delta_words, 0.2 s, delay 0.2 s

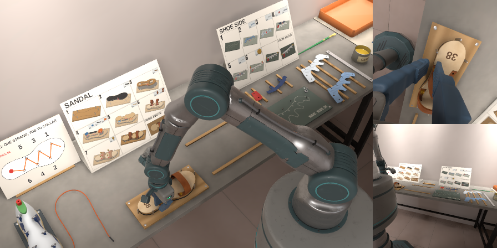R -94 1305 783, -2 100 5, -62 -5 78, 14. Base. Camera 1354, 0 75 66, 100 0 0

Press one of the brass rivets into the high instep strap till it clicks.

R left 2 up 43 away 1 tipaway 0 B500500500
